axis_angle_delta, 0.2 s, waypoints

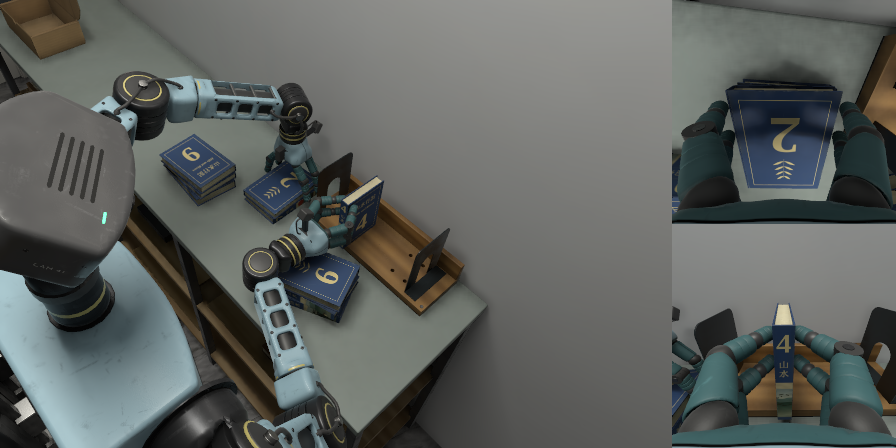R 557 70 938, 100 0 1, 0 -100 0, 15, tips 19 -16 130, 19 16 130, -19 16 130, -19 -16 130. L 596 282 836, 0 0 -100, 9 -100 0, 112, tips 19 66 131, 19 -66 131, -19 -66 131, -19 66 131. Base. Camera 34 -370 1748, 47 41 -78, 72 -69 7

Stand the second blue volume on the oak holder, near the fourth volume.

right position: 0.0 0.0 -0.1; gripper: 0.1; thumb: 0.0 0.9 -0.3; index: 0.0 -1.5 -0.7; middle: 0.0 -1.5 -0.6; ring: 0.0 1.5 -0.6
left position: 0.0 0.0 0.0; gripper: 11.1; thumb: 0.0 -0.6 0.0; index: 0.0 0.6 0.0; middle: 0.0 0.6 0.0; ring: 0.0 -0.6 0.0
base: 0.0 0.0 0.0
